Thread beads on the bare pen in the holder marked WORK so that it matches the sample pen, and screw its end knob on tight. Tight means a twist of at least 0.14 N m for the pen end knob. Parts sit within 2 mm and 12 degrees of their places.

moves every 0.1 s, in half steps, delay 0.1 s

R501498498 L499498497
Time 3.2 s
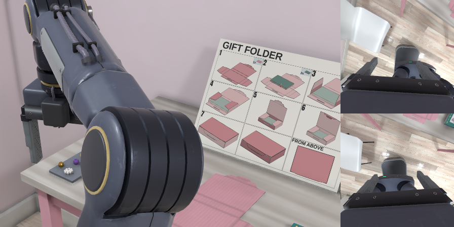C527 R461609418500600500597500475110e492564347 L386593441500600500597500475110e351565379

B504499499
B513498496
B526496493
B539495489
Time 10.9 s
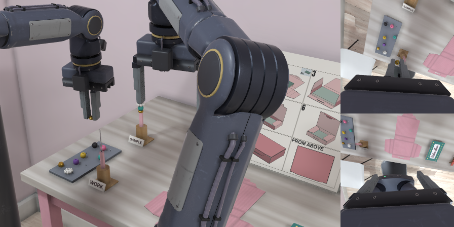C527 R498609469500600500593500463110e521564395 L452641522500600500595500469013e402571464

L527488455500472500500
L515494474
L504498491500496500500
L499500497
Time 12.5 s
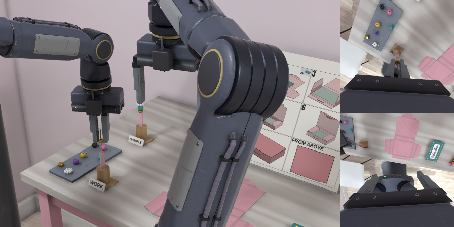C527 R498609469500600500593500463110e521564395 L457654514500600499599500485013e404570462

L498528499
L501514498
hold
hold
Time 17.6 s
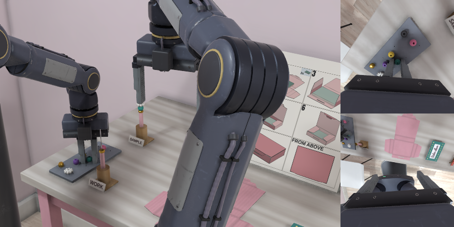C527 R498609469500600500593500463110e521564395 L445680535500600500600500505015e409581479

hold
hold
L501470498500498500500
L501438498500496500500
L504410493501490498500
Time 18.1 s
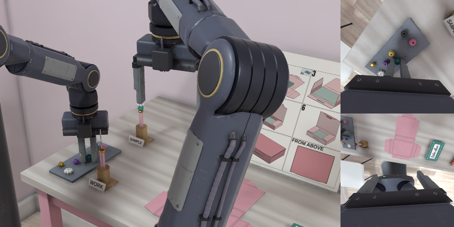C527 R498609469500600500593500463110e521564395 L445676536500600500600500506015e408581478

L508402484500486500500
L513400473500482500500e487474464
L520404465500482500500
L521410457500482500500
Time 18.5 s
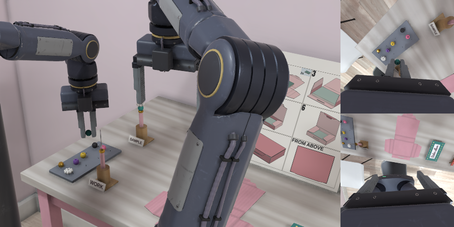C527 R498609469500600500593500463110e521564395 L447657532500600500599500516015e406575471

L528412449500482500500
L533428438499482502500
L535448435499484502500
L531476442500488500500
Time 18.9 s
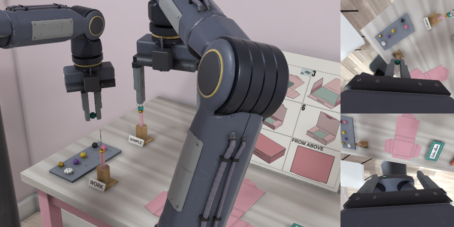C527 R498609469500600500593500463110e521564395 L453641521500600500596500528015e404570462

L525496454498490499500
L512506475
L505504489
hold
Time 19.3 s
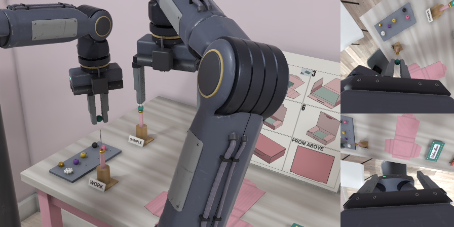C527 R498609469500600500593500463110e521564395 L457640514500600500594500534015e404568458

hold
L500512496
L501524494
L500526496
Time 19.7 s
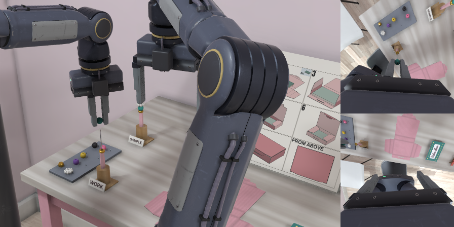C527 R498609469500600500593500463110e521564395 L457642513500600499594500534015e404568458

L499522497
L498528499
L498540499
L498550499
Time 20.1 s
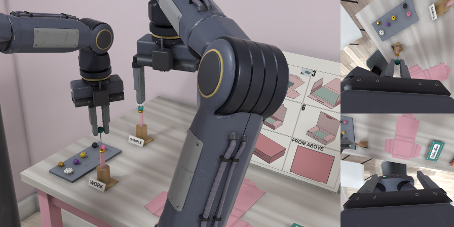C527 R498609469500600500593500463110e521564395 L457648513500600499594500534015e404568459

L498552499
L498542499
L500528500
L501512498
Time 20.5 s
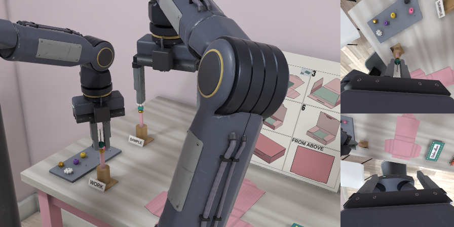C527 R498609469500600500593500463110e521564395 L457657513500600499594500534015e406569461

L499504497
hold
hold
L499498497502500501514
L499498497502500501512
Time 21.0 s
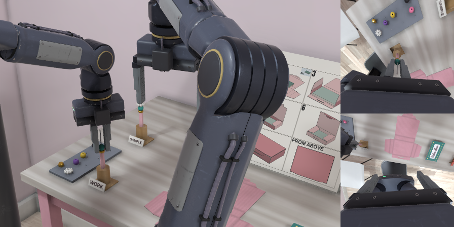C527 R498609469500600500593500463110e521564395 L457658513500600500594500534015e406570462

hold
L500498500
hold
hold
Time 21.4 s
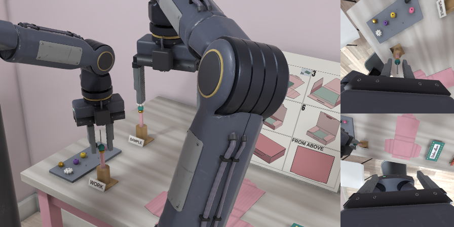C527 R498609469500600500593500463110e521564395 L457658513500600500594500534029e406570461

hold
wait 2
L499468497500498500507
L498434499500494500500
L493406501501490498500
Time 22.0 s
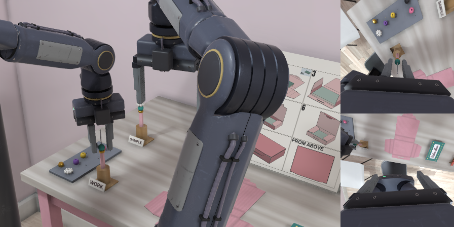C527 R498609469500600500593500463110e521564395 L457656513499600500594500534027e406569461

L482404505500486500500
L454438517500486500500
L427486531500486500500
L419540533498486499500
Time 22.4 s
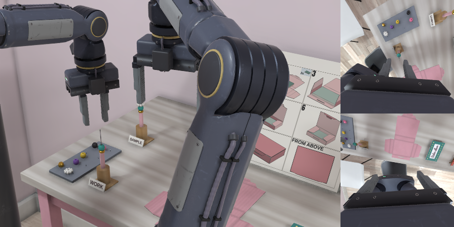C527 R499609469500600500593500463110e521564395 L453639515500600501591500542034e402567457

L428570529500484500500
L444590523500484500500
L455598518500486500500
L470598512500488500500
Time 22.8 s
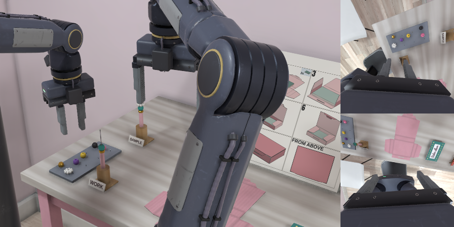C527 R498609469500600500593500463110e521564395 L439652521500600500586500552034e398568459

L479592507502488501500
L487574503502490501500
L496552500500492500500
L499524497
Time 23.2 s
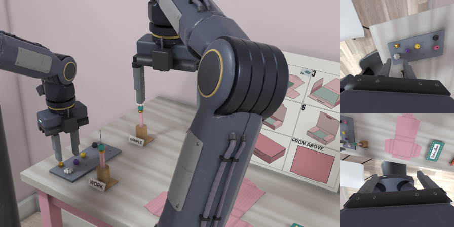C527 R498609469500600500593500463110e521564395 L434670523500600500581500558034e401571465

hold
hold
hold
L500516500
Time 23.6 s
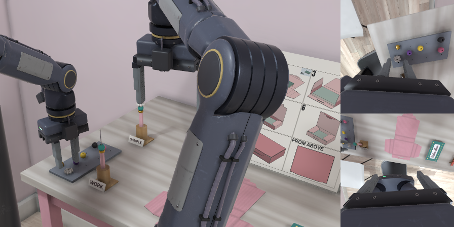C527 R498609469500600500593500463110e521564395 L434674523500600500580500560034e401572466

L500532500
L498532499
L499520497
L499508497
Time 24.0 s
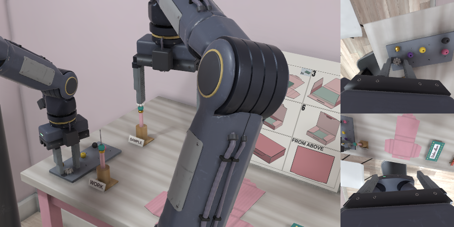C527 R498609469500600500593500463110e521564395 L434679524500600500580500560034e403574468

hold
hold
L501498498502500501484
hold
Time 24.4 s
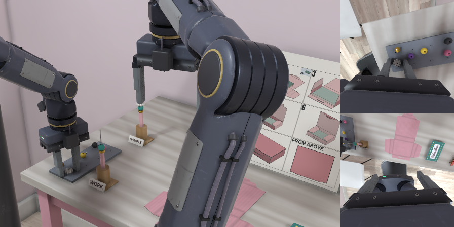C527 R498609469500600500593500463110e521564395 L434680523500600500580500560034e403574469

L501500498500500500500
hold
hold
hold
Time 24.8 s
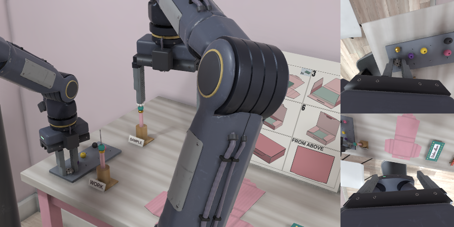C527 R498609469500600500593500463110e521564395 L434680523500600500580500560022e403574469

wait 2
L499470497
L501438498
L506412496
L515406492
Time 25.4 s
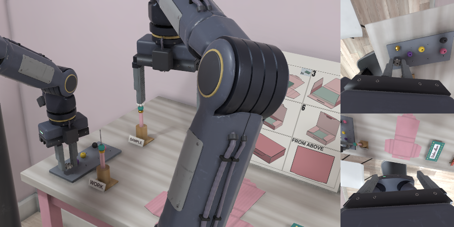C527 R498609469500600500593500463110e521564395 L434674523500600500580500560022e402572466

L524402487
L535406484
L546410480
L554418478
